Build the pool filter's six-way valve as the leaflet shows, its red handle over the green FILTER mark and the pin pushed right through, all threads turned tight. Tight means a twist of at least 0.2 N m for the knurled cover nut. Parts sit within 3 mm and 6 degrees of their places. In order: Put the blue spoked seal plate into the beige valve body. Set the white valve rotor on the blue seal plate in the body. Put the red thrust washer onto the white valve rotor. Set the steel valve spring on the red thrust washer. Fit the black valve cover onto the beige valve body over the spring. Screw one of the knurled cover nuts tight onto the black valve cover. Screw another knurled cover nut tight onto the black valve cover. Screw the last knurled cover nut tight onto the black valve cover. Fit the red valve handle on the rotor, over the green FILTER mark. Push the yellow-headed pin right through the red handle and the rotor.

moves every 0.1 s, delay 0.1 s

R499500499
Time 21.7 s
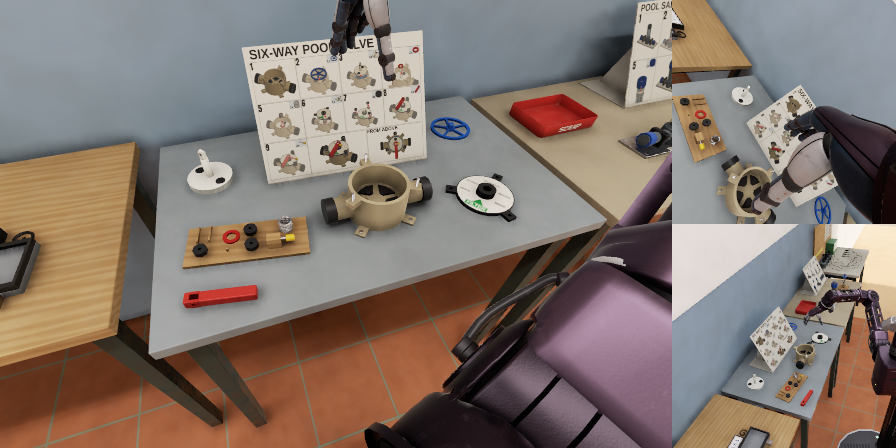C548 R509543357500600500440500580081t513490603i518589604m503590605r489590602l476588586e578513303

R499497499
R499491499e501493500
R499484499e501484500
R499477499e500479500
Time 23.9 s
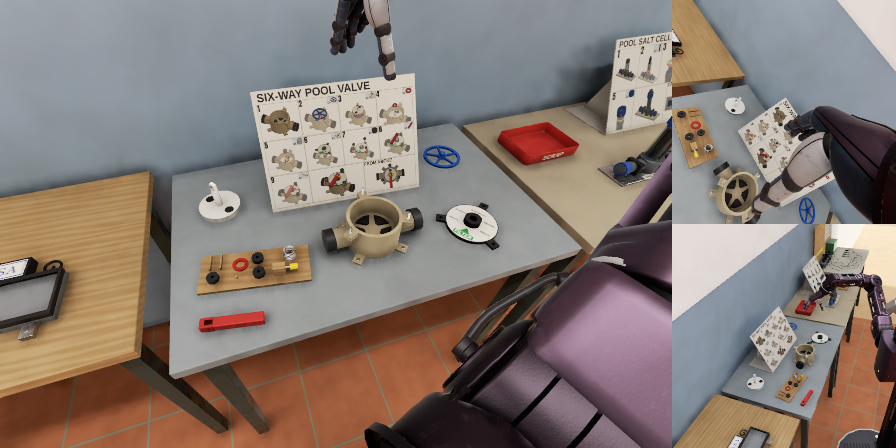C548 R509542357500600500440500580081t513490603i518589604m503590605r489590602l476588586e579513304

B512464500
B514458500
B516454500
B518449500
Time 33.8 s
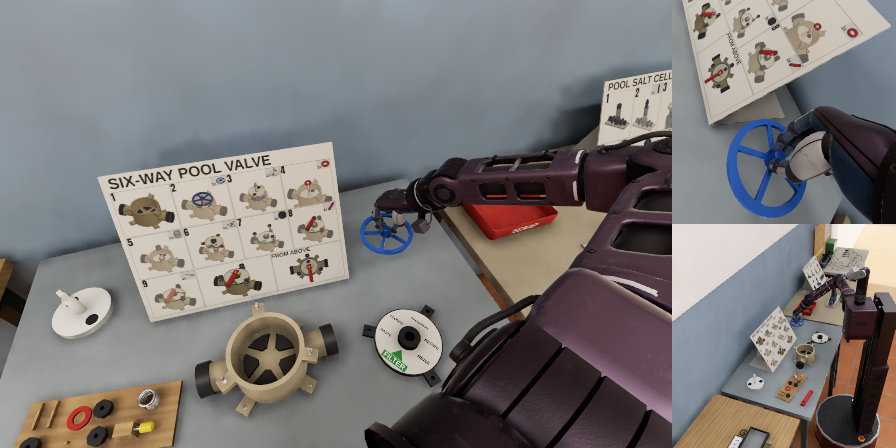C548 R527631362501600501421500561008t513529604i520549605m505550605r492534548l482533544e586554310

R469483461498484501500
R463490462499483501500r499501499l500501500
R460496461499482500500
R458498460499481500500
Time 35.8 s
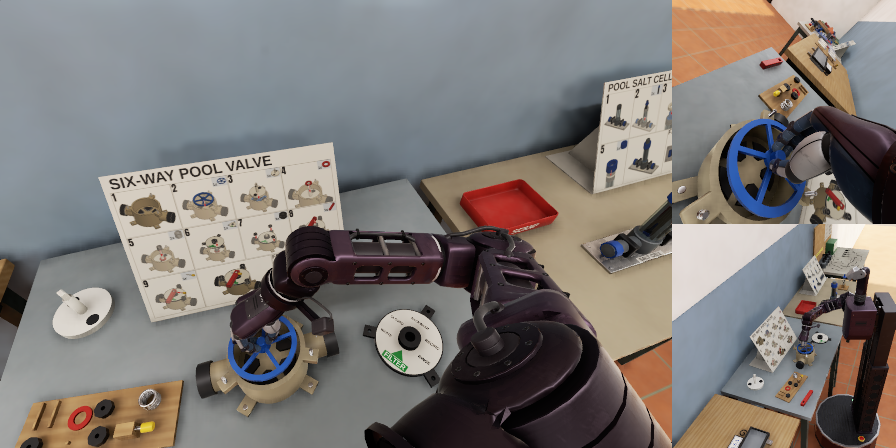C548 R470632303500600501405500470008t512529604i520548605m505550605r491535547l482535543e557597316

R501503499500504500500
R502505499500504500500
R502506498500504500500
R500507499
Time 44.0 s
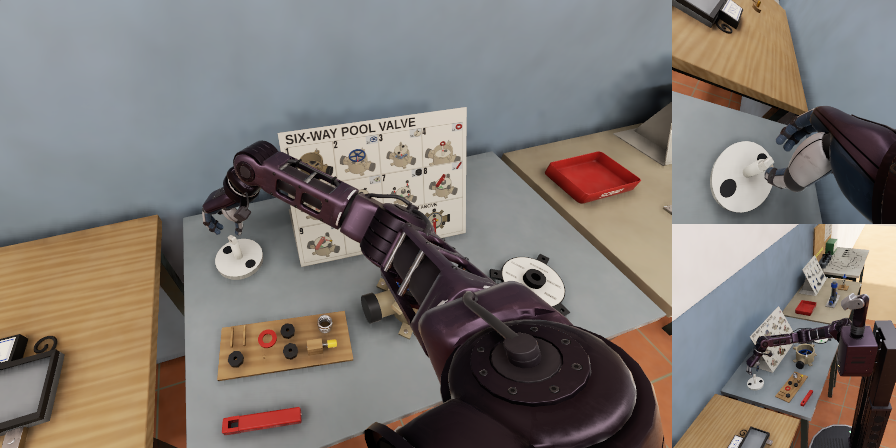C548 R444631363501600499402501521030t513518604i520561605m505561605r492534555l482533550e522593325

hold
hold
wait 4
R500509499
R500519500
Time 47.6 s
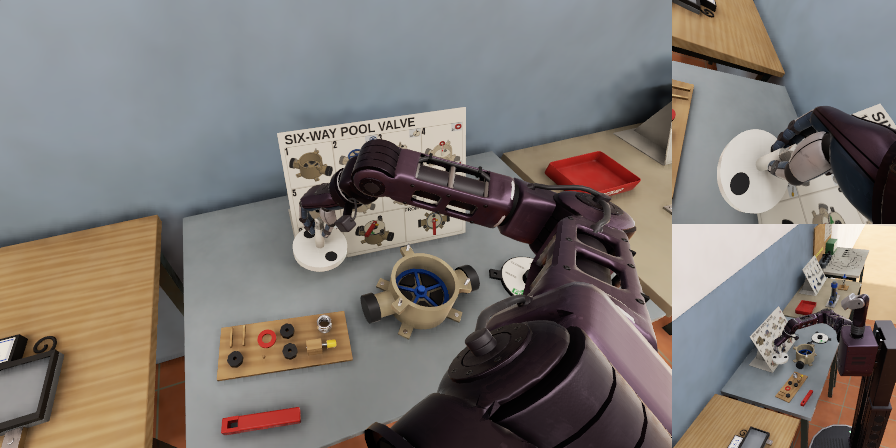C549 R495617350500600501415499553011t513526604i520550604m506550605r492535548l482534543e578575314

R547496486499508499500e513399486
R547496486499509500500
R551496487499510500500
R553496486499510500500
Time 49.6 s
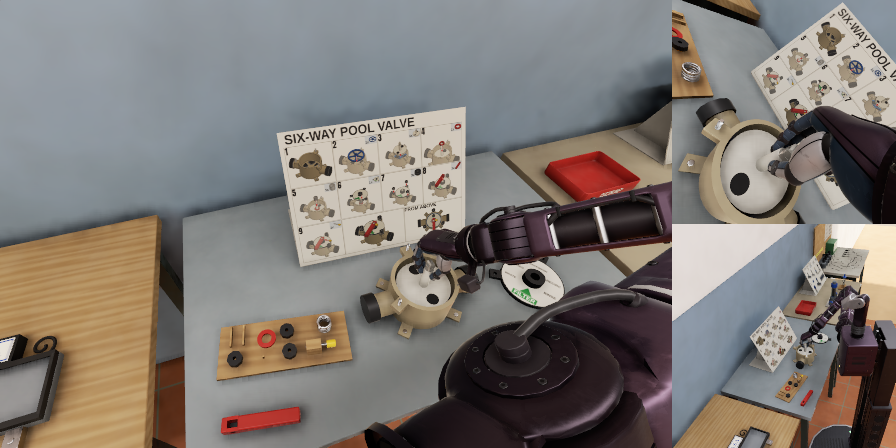C548 R544632337500600500436500577011t513526604i520550605m506550605r492536547l482535543e597540292

R499508499
R499505499
hold
R499500499
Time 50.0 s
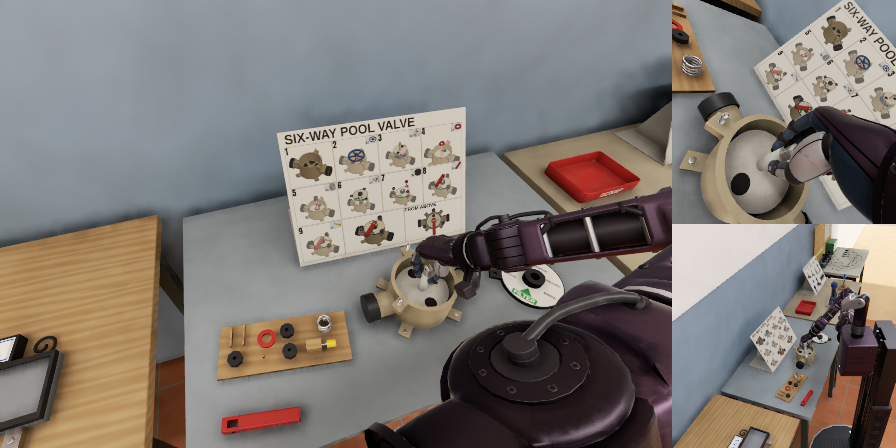C548 R544635337500600500436500577011t513526604i520550605m506550605r491536547l482535543e597543293

hold
Rt500509497i500498499m499493497
Rt500503499i500499500m500498499
Rt500499500i500501500m500501500
Rt500497500i500503500m500503500
R499499500t500495500i500505500m500505500
Rt500491500i500510500m500511500r500498502l500500502
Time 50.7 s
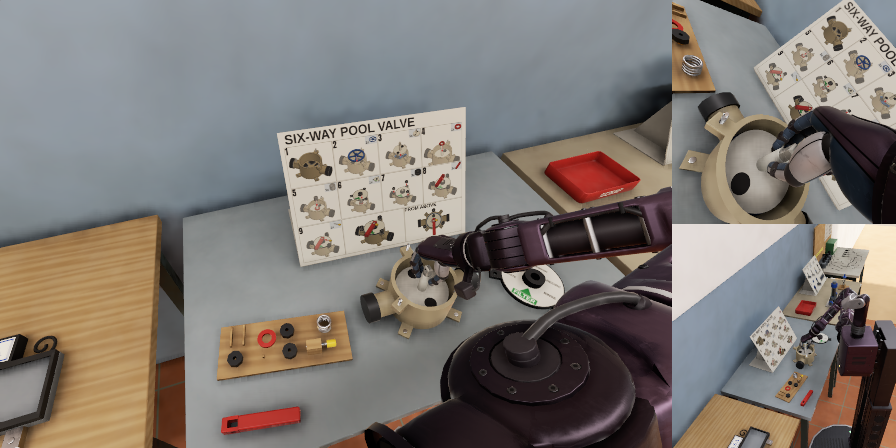C548 R544635337500600500436500577015t513524604i520552605m505552605r491536547l482535543e597543293

Rt499494500m500509499r500498503l500499503
Rm500505499r500498506l501498505
Rm500501500l500499503
R499500500
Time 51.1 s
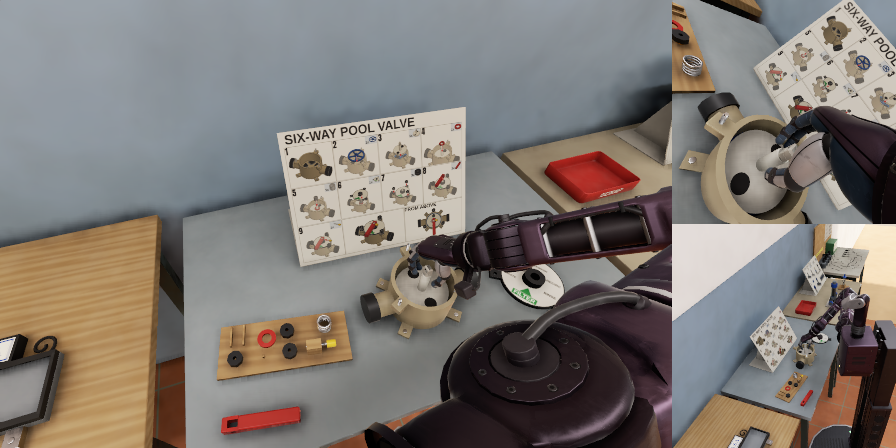C548 R544635337500600500436500577031t513518604i520561605m505561605r491534551l482533546e597543293

Rr500500502l500500501
R498500500l500500501
Rt500501500r500500502
Rl500500501
Rl501500501
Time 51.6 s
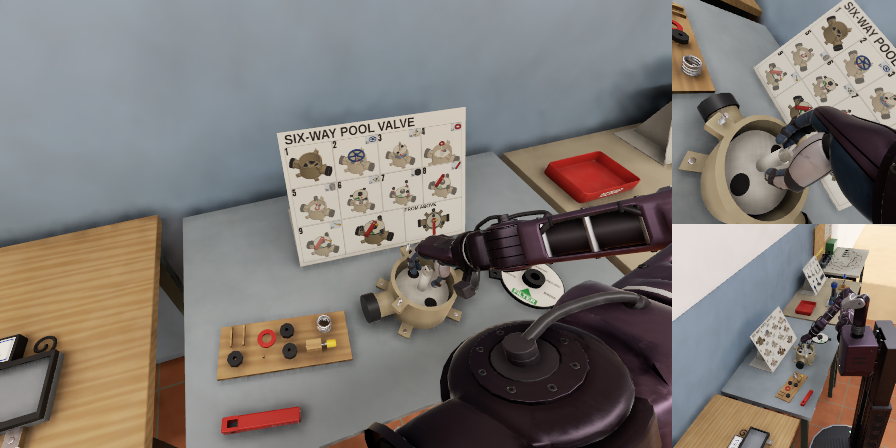C548 R544635337500600500436500577031t513518604i520561605m505561605r491534555l481533548e597543293

R499495500
R499487500l501500501
R496477500
R491468500
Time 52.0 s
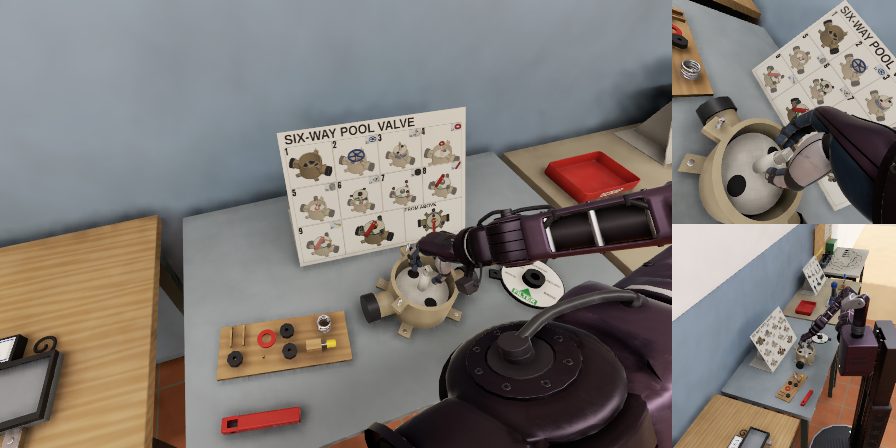C548 R543631337500600500436500577030t513518604i520561605m505561605r491534555l482533549e597541293

R481471500500501500500
R467483500
R456494500
R452499501
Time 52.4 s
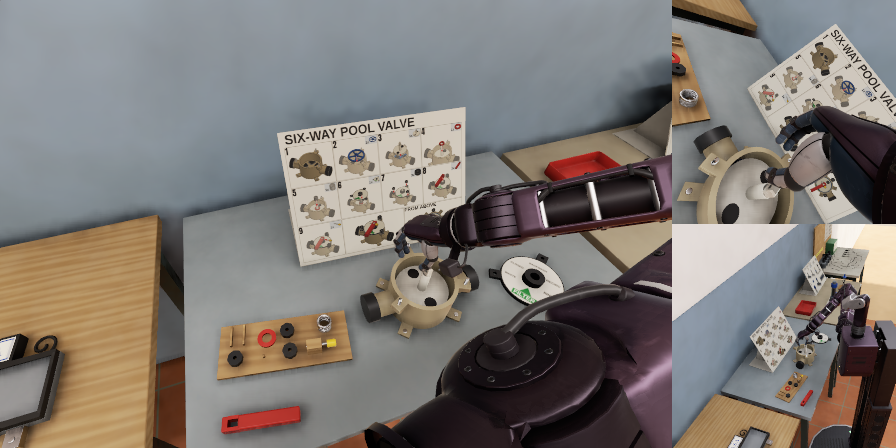C548 R533622337500600500437500577030t513518604i520561605m505561605r491534555l482533549e595535294

R450501501
R450502500501501500500
R452505500
R455509500
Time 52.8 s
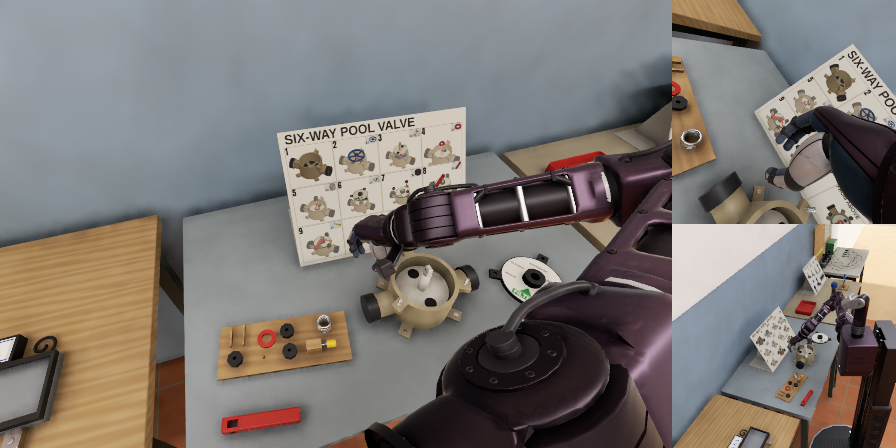C548 R515622338500600500437500578030t513518604i520561605m505561605r491534555l482533549e590551306

R462510500
R470508500
R481505499
R491502499
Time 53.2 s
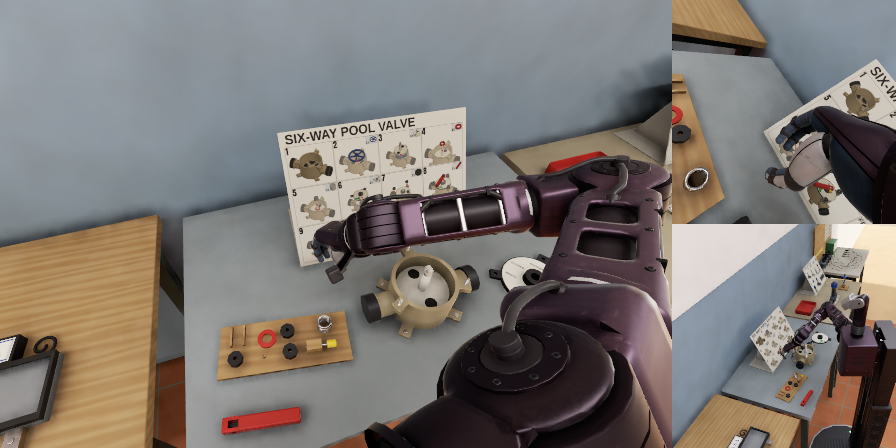C548 R497626338500600500437500578030t513518604i520561605m505561605r491534555l482533549e579566316

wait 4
R500500499
hold
hold
hold
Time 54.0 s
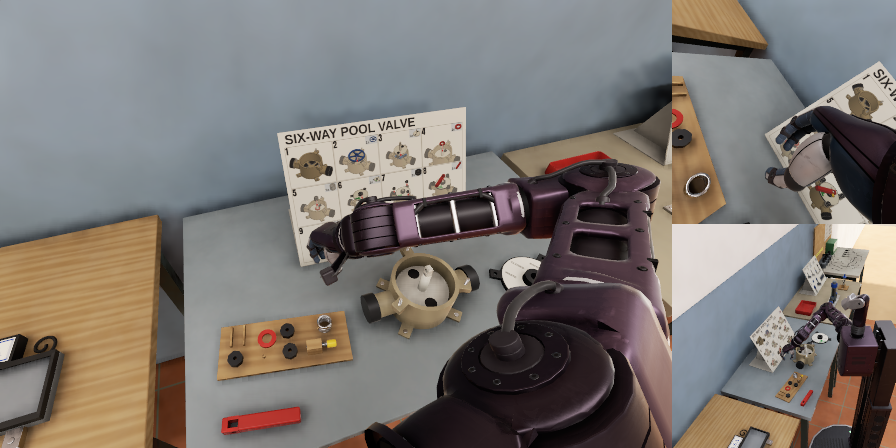C548 R496627338500600500437500578030t513518604i520561605m505561605r491534555l482533549e577568317

B496500500
B484500500
B468500500
B456500500
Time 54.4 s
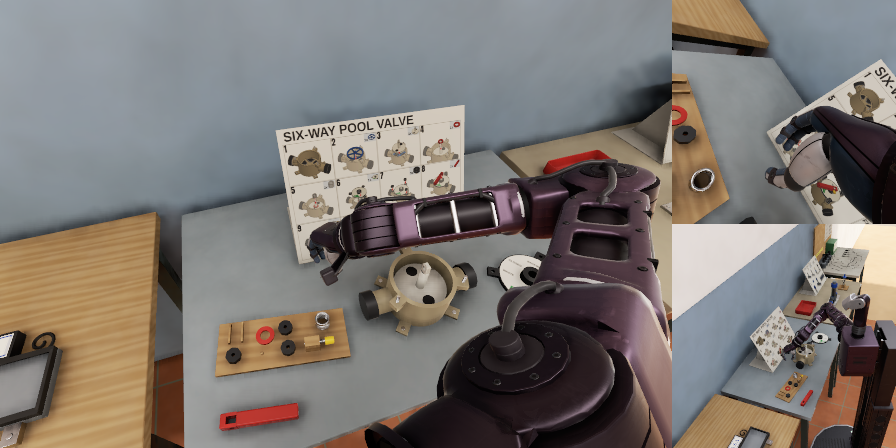C549 R497627337501600500437501578030t513518604i520561605m505561605r491534555l482533549e578568316

B450500500
R501499497 B452500500
B461500500
B474500500
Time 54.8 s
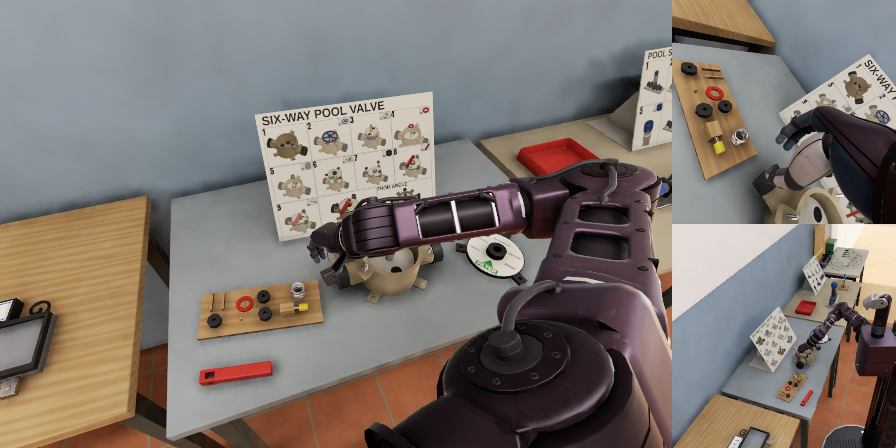C548 R496626338500600501437499578030t513518604i520561605m505561605r491534555l482533549e575568320

hold
hold
hold
hold
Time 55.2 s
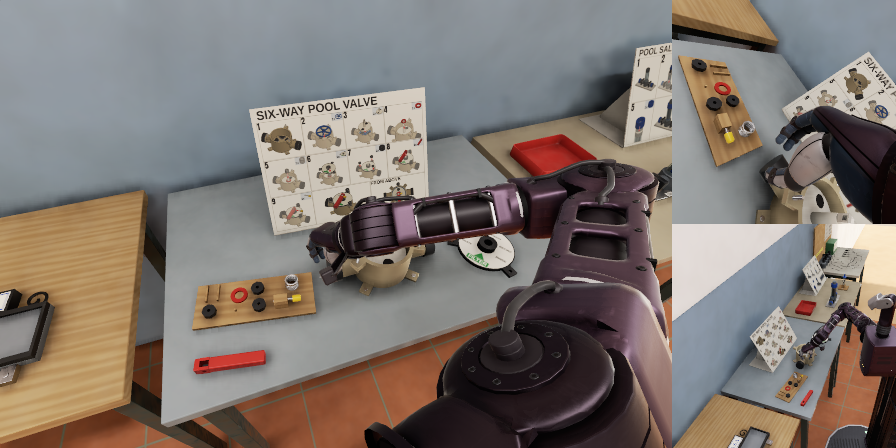C548 R496627338500600500437500578030t513518604i520561605m505561605r491534555l482533549e577568317

hold
hold
hold
hold
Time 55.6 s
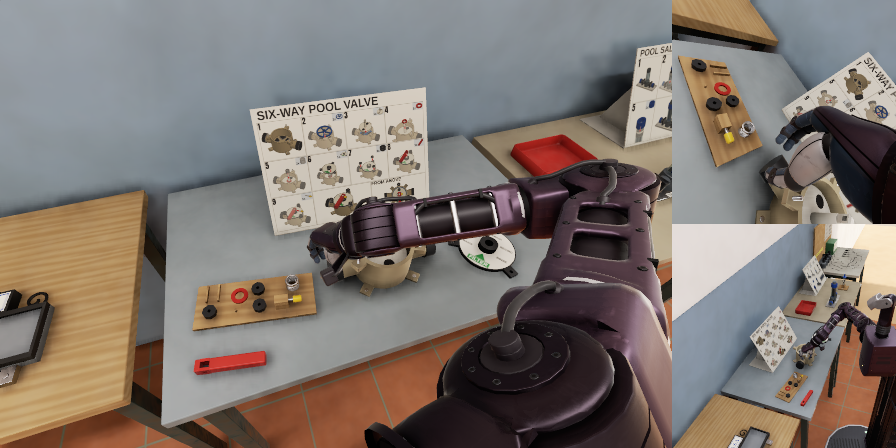C548 R496627338500600500437500578030t513518604i520561605m505561605r491534555l482533549e577568317

R490503500t500493500i500507500m500506500
R480506499
R467511499
R458514500500501500500
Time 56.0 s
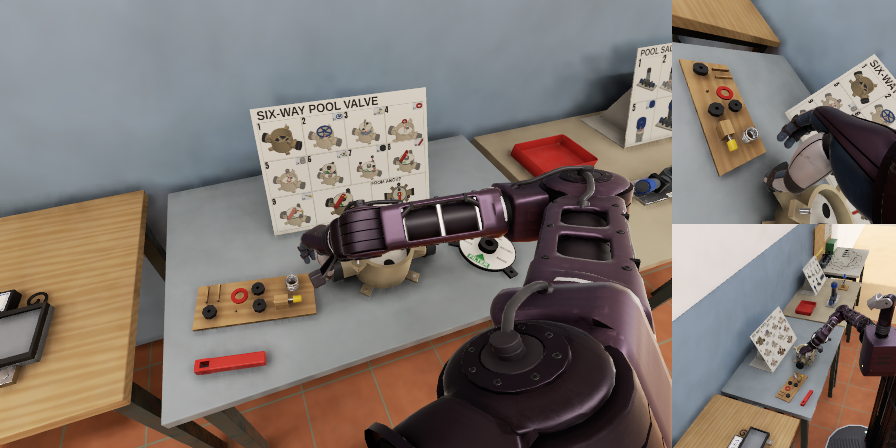C548 R491629338500600500437500578041t512513604i520567605m505566605r491534555l482533549e574572319

R453515500m500501500
R451516499
R452516499
R452516499
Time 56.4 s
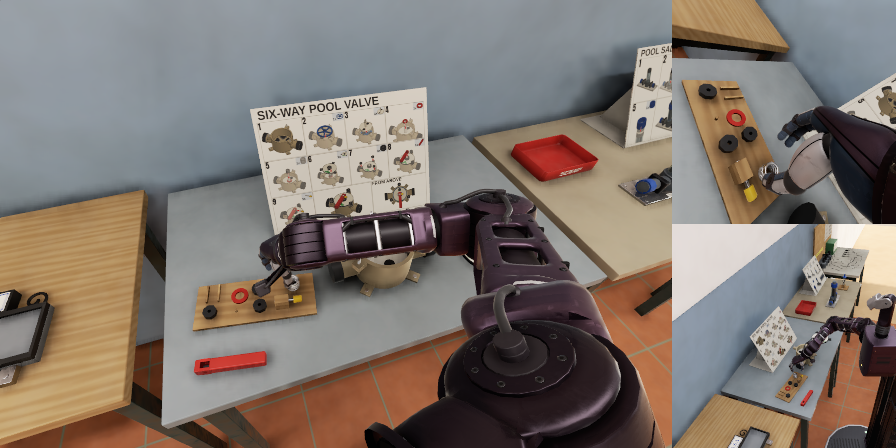C548 R471636338500600499438501579044t513511604i520568605m505567605r491534555l482533549e556586323

R455515499e456516501
R462513499501501500500e463511500
R471509499
R481506499
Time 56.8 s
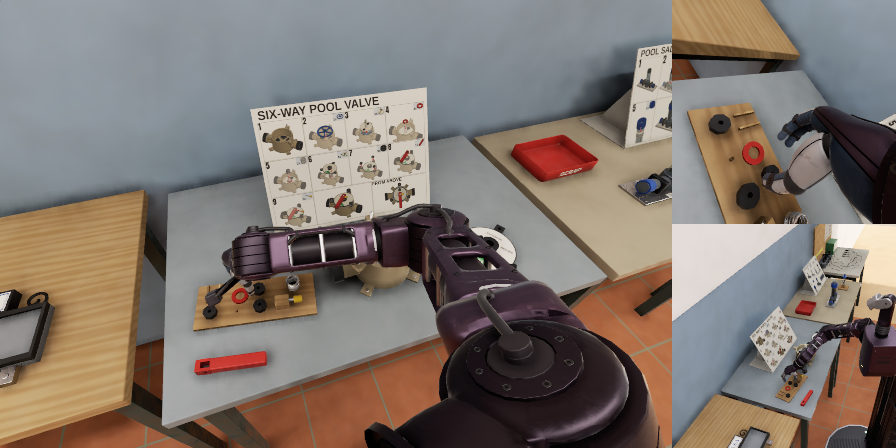C548 R453642338501600500439501579044t513511604i520568605m505568605r491534555l482533549e537593324

R491502499500500501500
hold
hold
hold
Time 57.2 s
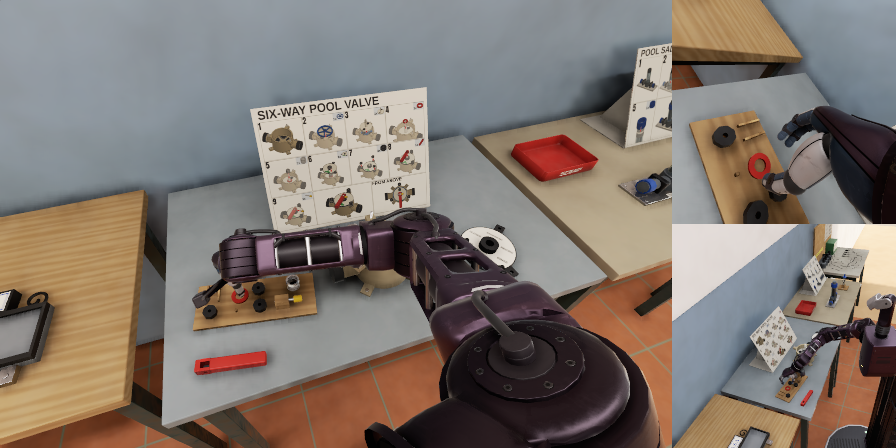C548 R449643338500600500439500579044t513511604i520568605m505568605r491534555l482533549e532595324

hold
R500508500
R500516501
R500518500
R500517499t500501500
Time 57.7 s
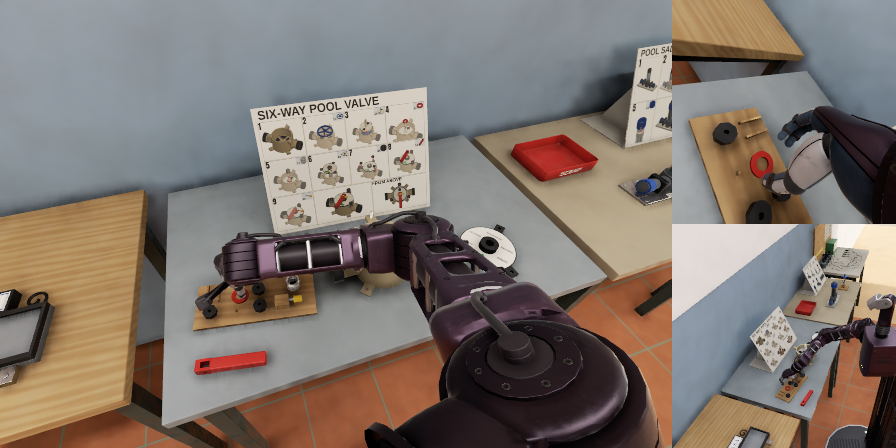C548 R449647339500600500439500579044t513511604i520568605m505568605r491534555l482533549e532596323

R499516499t500506500i499497501m500497500
R499513499t500503500
R500507499t500507499i500496500m500497499
R500502499t500499500i500499500m500499500
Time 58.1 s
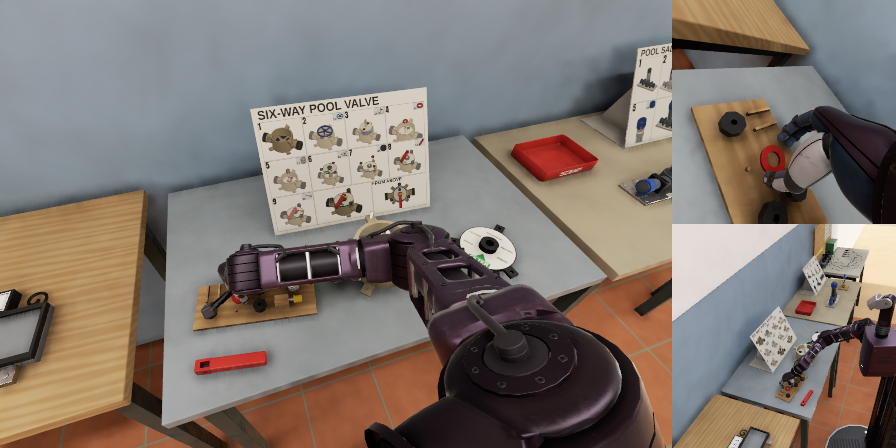C548 R449654339500600500439500579038t513515604i520566606m505566605r491534555l482533549e531599321

R500500499
Rt500498501i500499500
Rt500505500i500497500m500498500
Rt500502500
Rt500507499i500496499m500496499
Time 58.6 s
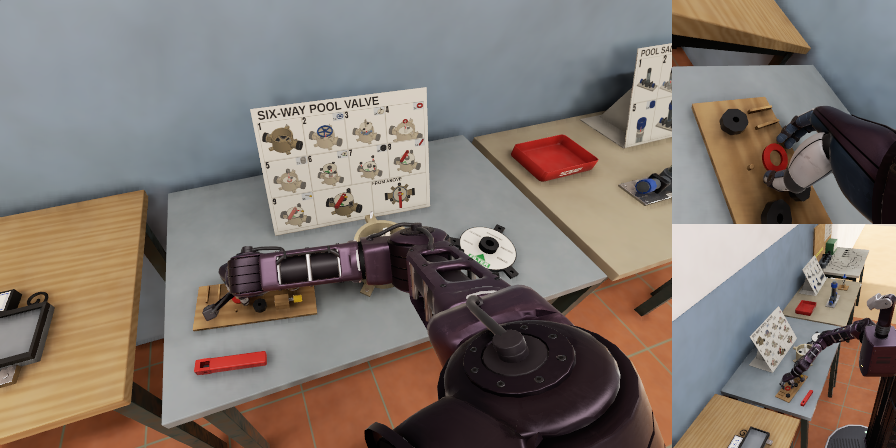C548 R449654339500600500439500579036t513515604i520563605m505564605r491534555l482533549e531600321

Rt500502500i500497500m500496500
Rt500505500m500498500
Rt501506499i500497500m500498500r500500498l500500499
Rt501507499i500496499m500497499l500500498
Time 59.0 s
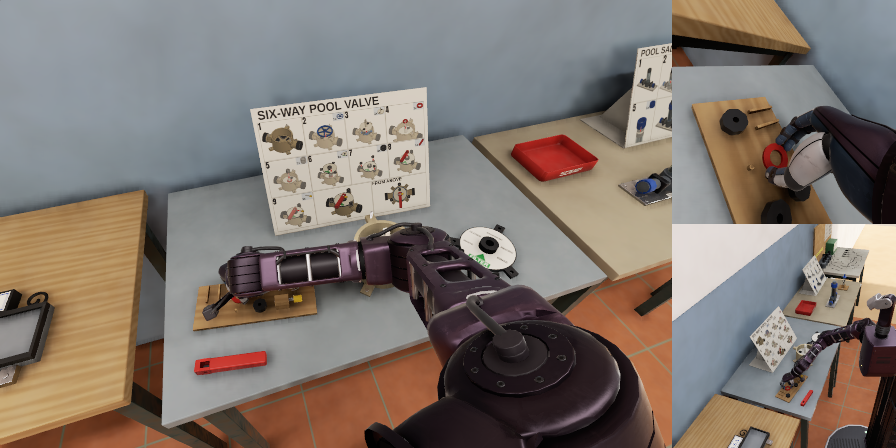C548 R449654339500600500439500579029t513519604i520560605m505561605r491534555l482533549e531600321

Rt500507499i500496499r500500497
Rt500505499m500497499l500500498
Rt500505499i500497500m500497500
Rt500506499i499497500r500501498
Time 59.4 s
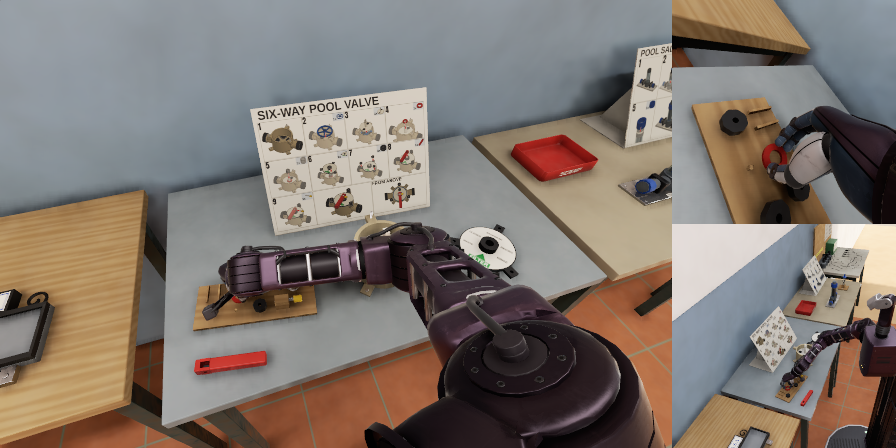C548 R449654339500600500439500579022t513524604i520557605m505559604r491534553l482533547e531600321

Rt501507498m500496499l500501499
Rt501509498i499496499m500496499r500501498l500501498
Rt501510497m500495498r500501498
Rt501511497i499495499m500494498
Rt501512496r500501498l500500499
R500499499t501514496i499494499m500493498
R502491499
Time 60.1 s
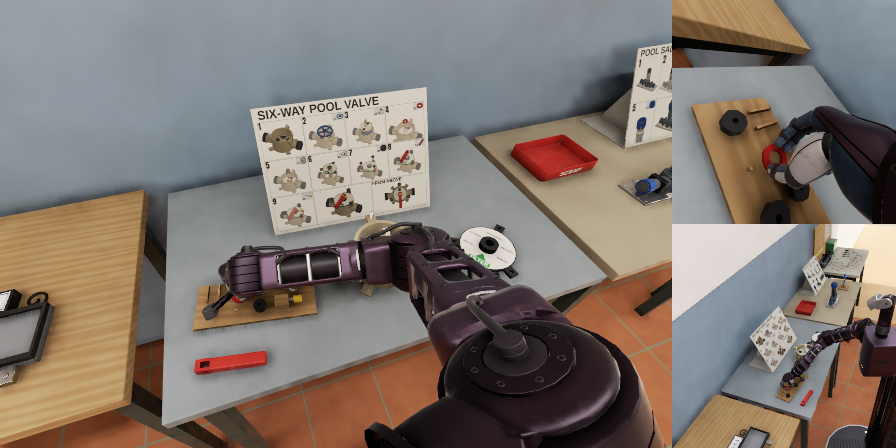C548 R449654339500600500439500579021t513524604i520556605m505559605r491535549l482534545e531599321

R505480501i499493498r500501498l500501499
R518474505500499500500
R534473509500498500500e536477510
R544475511500497500500
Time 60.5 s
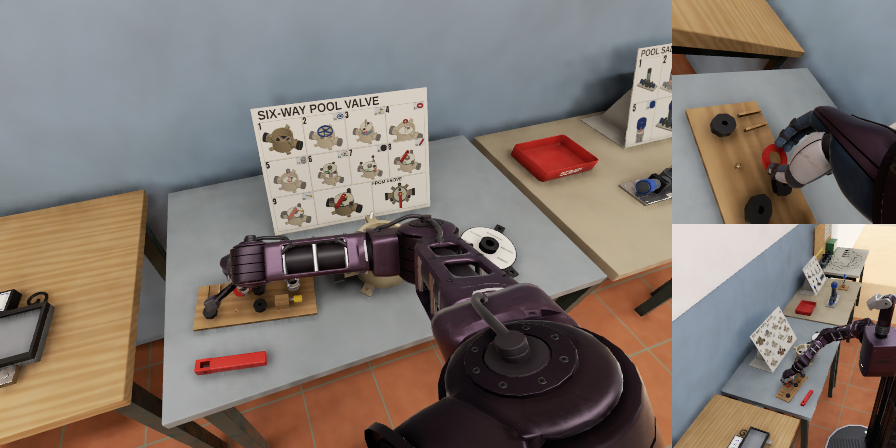C548 R451648339500600500439500579021t512524604i520556605m505559605r491536548l481535544e536596323

R548479512500496500500
R549482513500496499500
R550481514500497499500
R549481513500497500500
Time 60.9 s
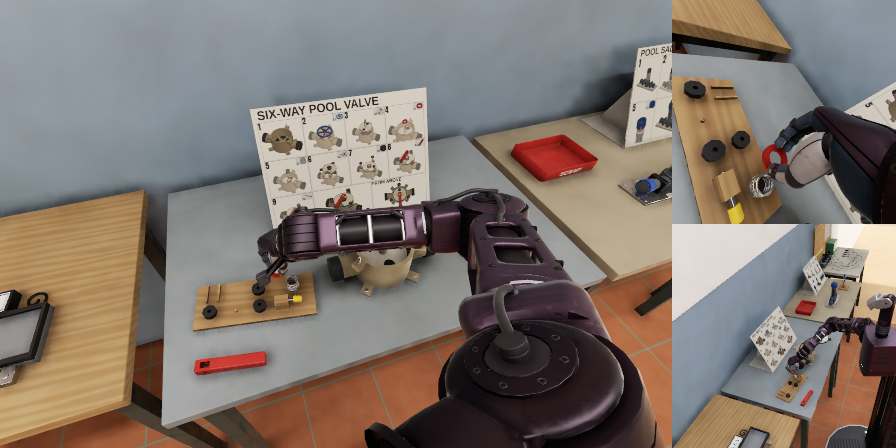C548 R473637345500600500434500576021t512524604i520556605m506559605r492536547l481535543e556585324

R550481513500497500500
R549481513500497500500
R548481513499497500500
R550481514499497499500t501509497i500495499m499494498l501500499
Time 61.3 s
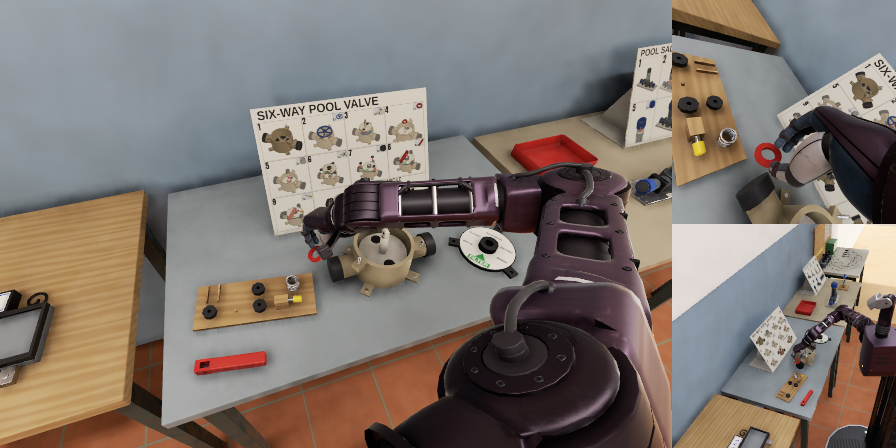C548 R495629351500600501431499573009t513531602i519552604m505555604r492536547l481535543e575570318

R549482514500497499500
R537489510500498500500t499492504i501501502m500500502r500497508l501498507
R518496505500499500500t499491505i501501502m501501503
Rt499494504i501500502m501500503
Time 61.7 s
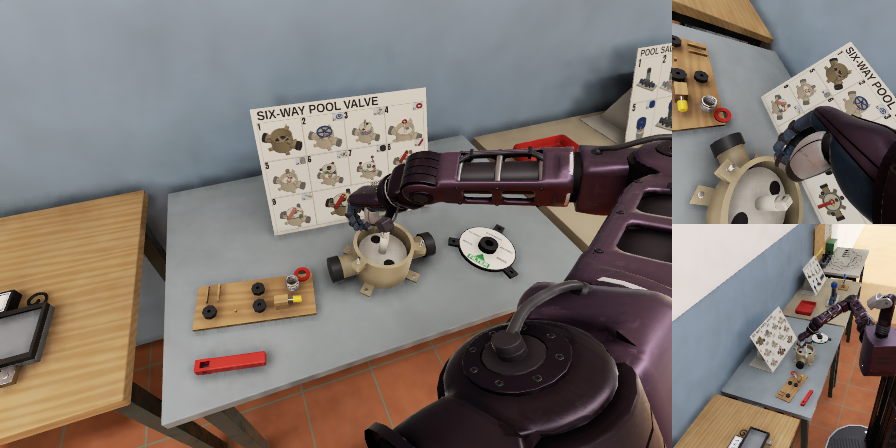C548 R513622357500600500428500570000t514539600i519548603m505549602r492536547l482535543e586555310

Rt500500502i500497501m500497501r500500503
Rt500504500i500495500m500495500
Rt500505500i500494500m500495500
R498500499t500495500i500503500m500506500
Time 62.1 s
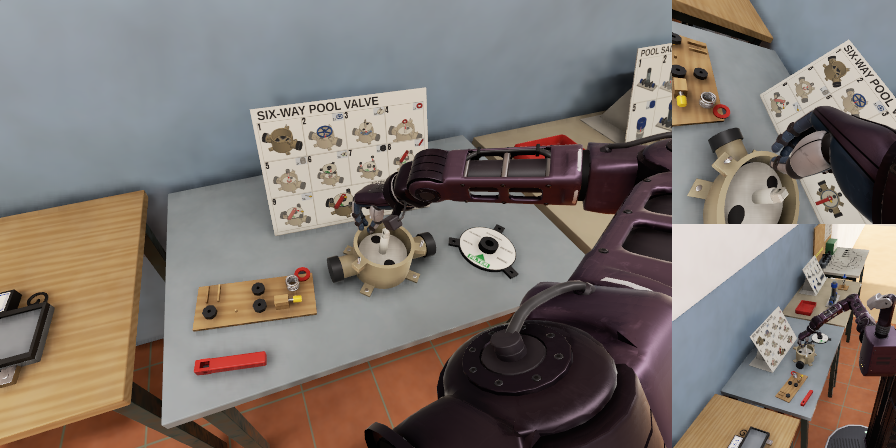C548 R516622357500600500428500569003t513532605i520547606m505548605r492534555l482533550e587555309

R489502497500502500500t500478500i501521500m500518500
R478506495500504500500t500472500i500527500m500524500
R465512493500506500500i500521500m500519500
R456518492500508500500i499511499
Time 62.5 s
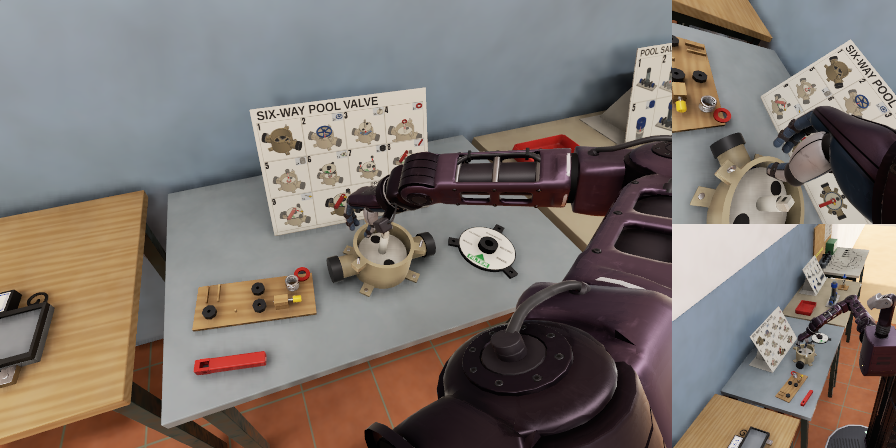C548 R511624356500600500430500571031t513518605i521561606m505562606r492534555l482533550e585558312

R455524492500508500500
R458528492501508500500t500499500
R462529492501507500500
R467527493500506500500
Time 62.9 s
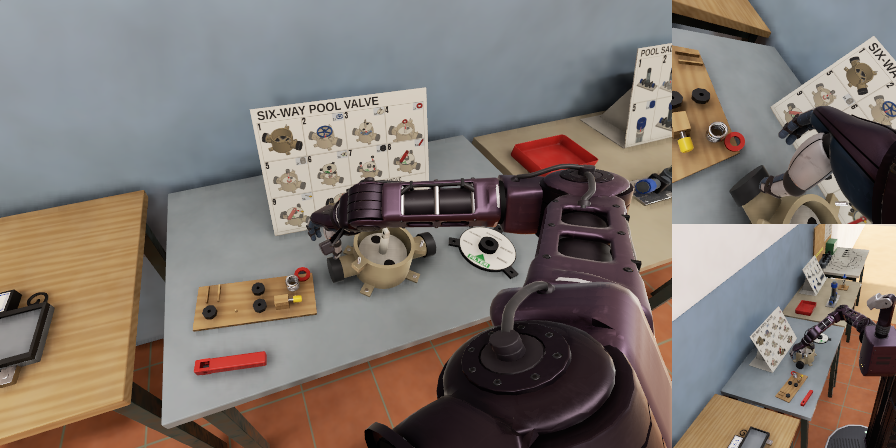C548 R493634353500600500439500579053t513506605i520572605m505572605r492534555l482533550e572574319

R476520494500505500500
R485512496
R493506498501501500500
hold
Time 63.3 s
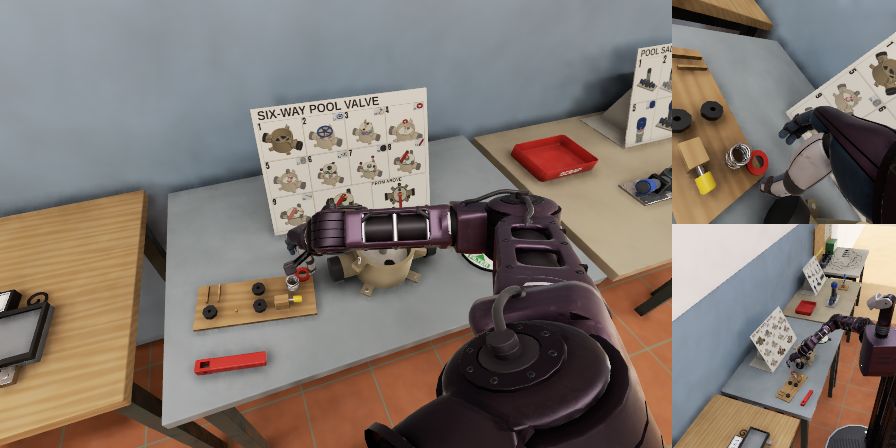C548 R483642351500600500445500583053t513507605i520572605m505572605r492534555l482533550e561585321

hold
R500500499
R500507498
R500515498
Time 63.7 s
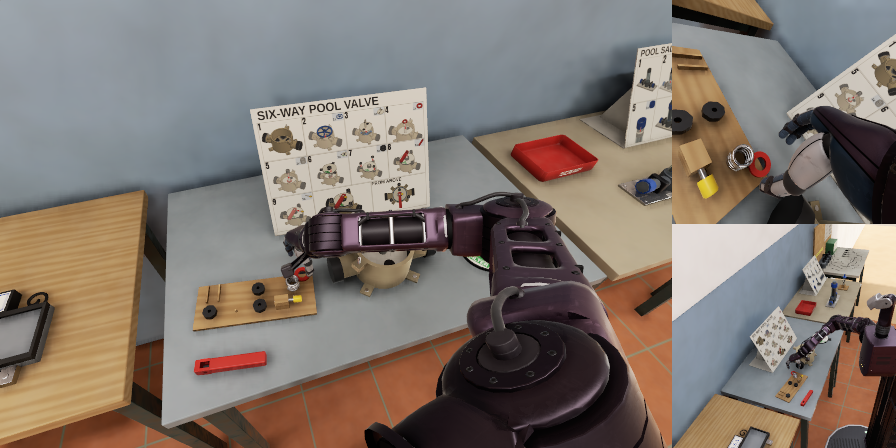C548 R482644351500600500445500584053t513507605i520572605m505572605r492534555l482533550e561585321

R500518499
R500518499
R500516499t500506500i500497500m500497500r500500499
R500513499t500502500m500498500r500501500
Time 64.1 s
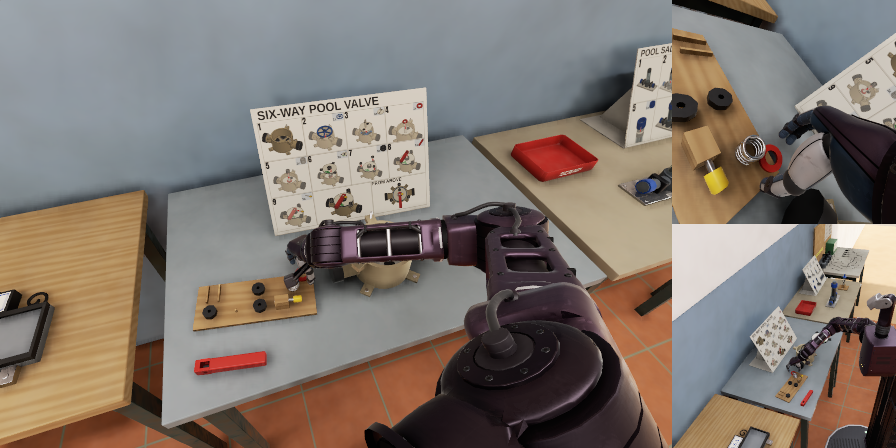C548 R482651351500600500445500584053t513507605i520572605m505572605r492534555l482533550e560589320

R500508498t500507500i500496500m500496500r500500499l500500499
Rt500499500i500499500m500499500r500500501l500499500
hold
Rt500499500i500499500m500499500
Rt500506499i500497500m500497499r500500499
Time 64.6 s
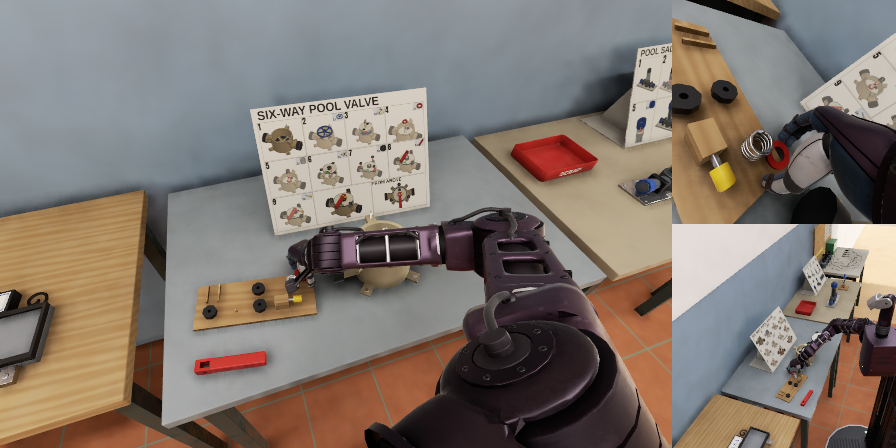C548 R482654351500600500445500583047t513510605i520569605m505569605r492534556l482532550e559591319

Rt500504500i500496500m500496500r500500499
Rt500505500m500497500
Rt500501500
Rt500506499i500497499m500497499l500501499
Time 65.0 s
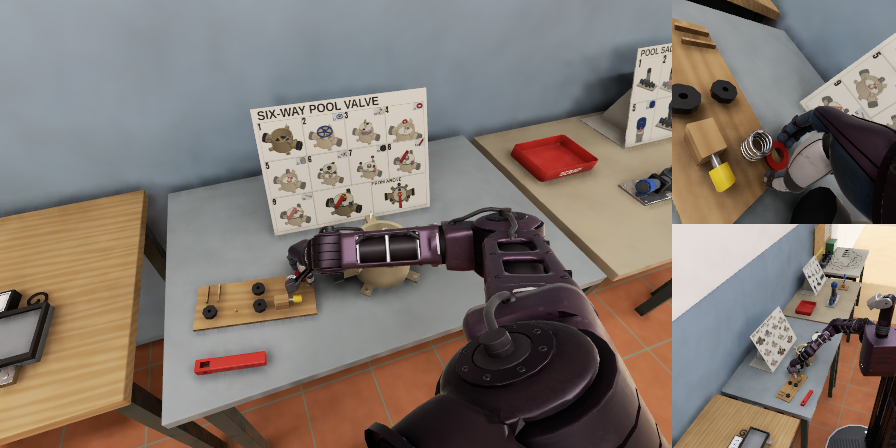C548 R482654351500600500445500583038t513514605i520565605m505565605r492534555l482532550e559591319

Rt500499500i500499500m500499500r500500501l500501500
Rt500504500i500498500m500497500r499500500
Rt500499501m500499501r500500501
Rt500506499i500497500m500497499r500500499
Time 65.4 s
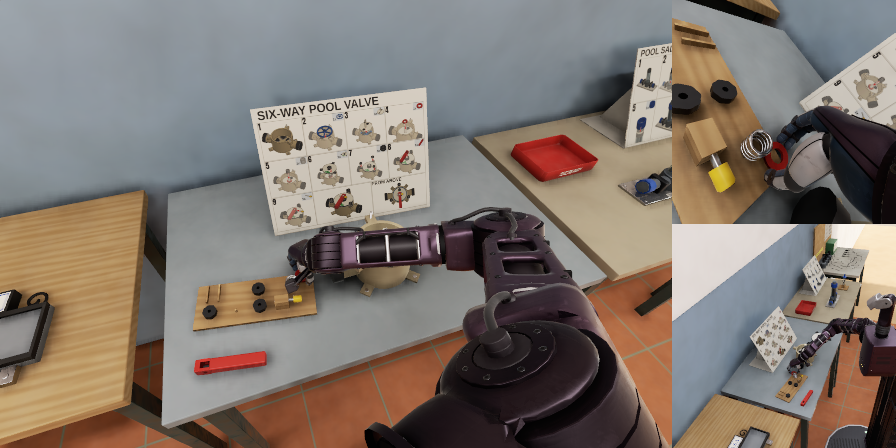C548 R482654351500600500445500583035t513516604i520564605m505564605r492534555l482533550e559591319

Rt500502500i500497500m500497500r501500500
Rt500505499i500498500m500497499
Rt500506499i500498500m500497500r500500499l500500498
Rt500507499i500497500r500500498
Rm500497499
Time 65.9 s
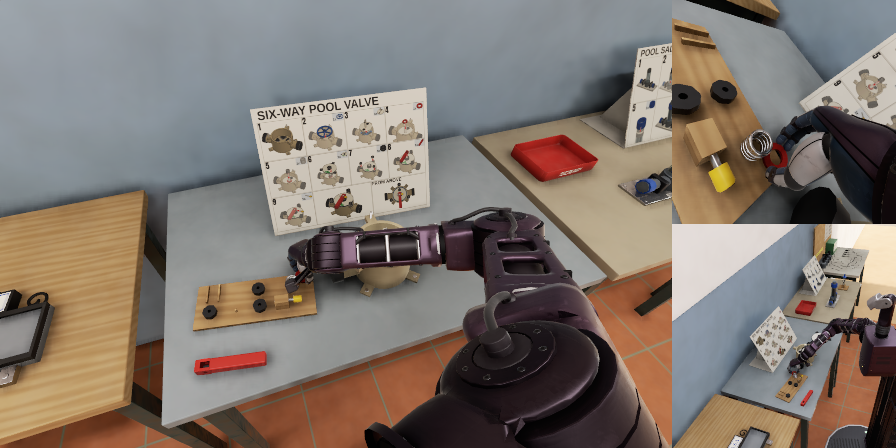C548 R482654351500600500445500583029t513519604i520561605m505561605r492534555l482533550e559590319

Rt500505499i500497499m500496499r500500498l501500498
Rt500504499i500497499
Rt501505499i500497499m500496499r500501498
Rt501507499i500497500m500495499l500500499
Rt501508498r500501498l500501499
Rt501509498i499497500m500494499l500501498
Rt501510497i499496499m500493498r499500498
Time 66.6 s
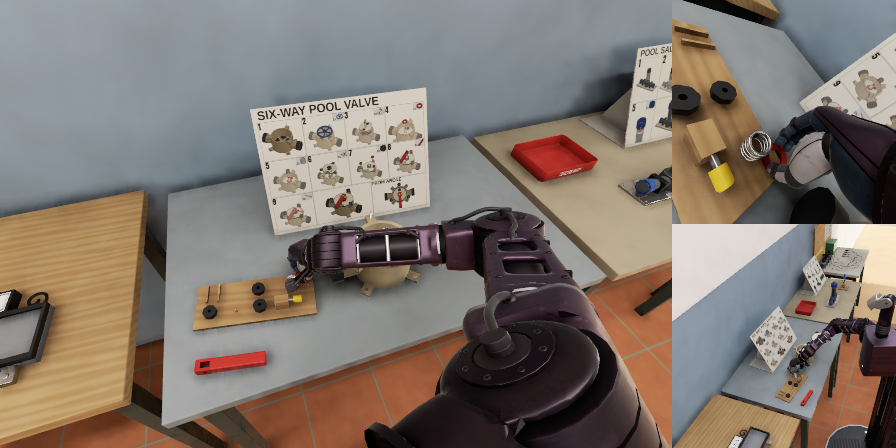C548 R482654351500600500445500584021t513524604i520557605m506559605r492535551l482534546e559590319

Rt501511497r499501498
R500500500t501513496i499495499m499492497l500500499
R501495500
R502490500t501512497i499496499m500493498r500501498l500501499e503491504
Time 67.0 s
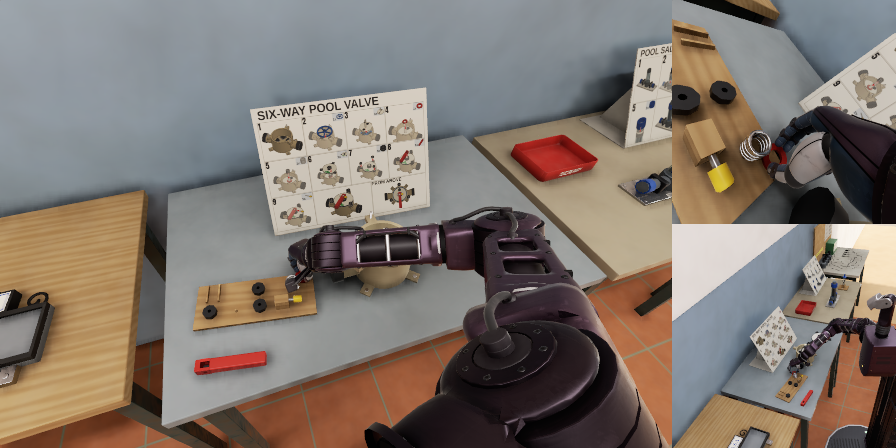C548 R482654351500600500445500584021t513524604i520557605m505559605r491535549l482534544e559590319

R501491499t501509497i500497499m500494498l500501499
hold
R500499499l500500499
Rt501509498
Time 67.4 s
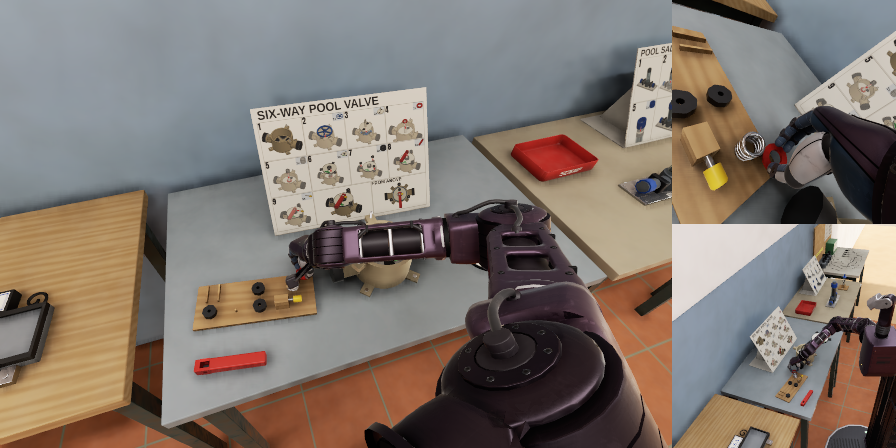C548 R483651351500600500445500583021t513524604i520557605m505559605r491536547l482535543e560588320

R500498499
R500491499
R501481500
R508472501500497500500
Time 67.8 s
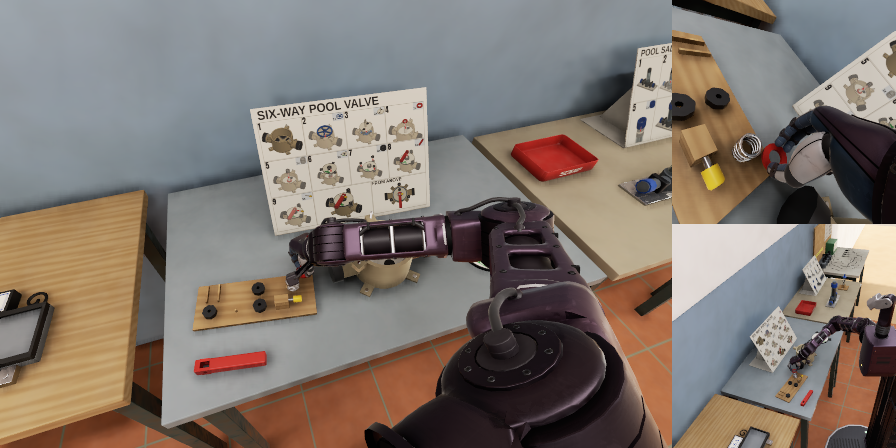C548 R483649351500600500445500584021t513524604i520557605m505559605r491536547l482535543e561587320

R518465503500494500500
R529466505500492500500t501510497
R537470507499490499500t501512496i499496499m500493497
R540474508499489500500t501513496i499495499
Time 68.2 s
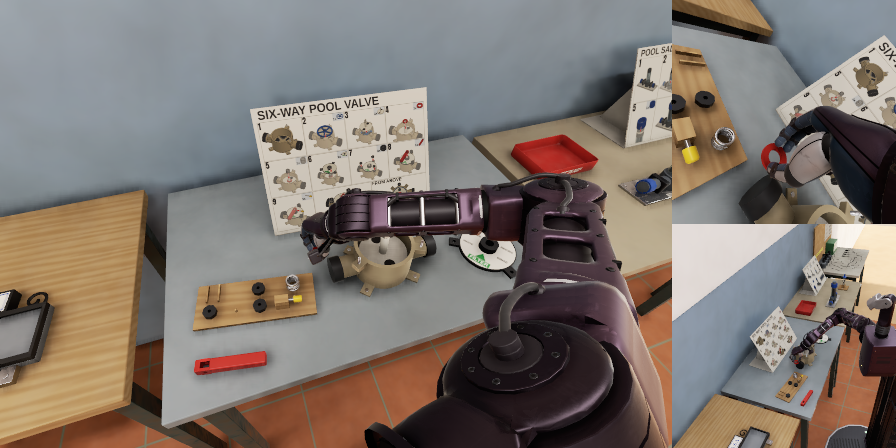C548 R491636353500600501439499579021t513524604i520557605m505559605r491536547l482535543e570576320

R541476508500488500500t501514495m500492497
R543478508500488500500t500509497i500494499m500494499
R543480509500488500500t500505499i500496499
R533486507500491500500t498491505i501500502m500500503r500498508l501498507
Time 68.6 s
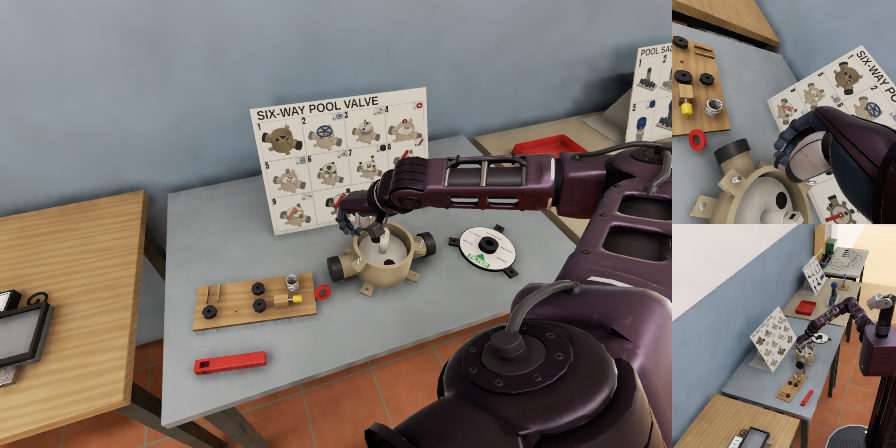C548 R512624357500600500424500565000t514538599i519550603m505550602r491536547l482535543e583560313

Rt499491505i501501502m500500503
R502500500t499494504i501500502m500499502
Rt500501501i500496500m500496500
Rt500504500i500495500m500495500
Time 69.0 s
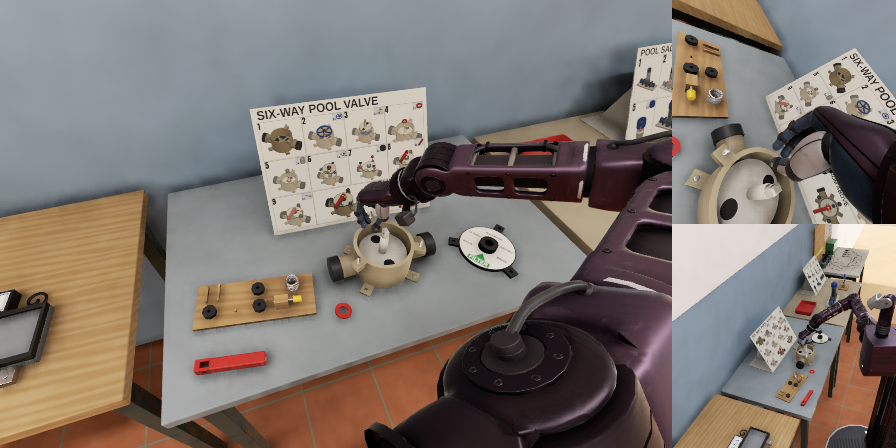C548 R518622358500600500421500561006t513531604i520550606m505549605r491534555l482533549e587554309

Rt500505500i500494500m500496500
Ri500495500m500496500
Ri500496500m500496500
Rt500497501i501504501m500495498
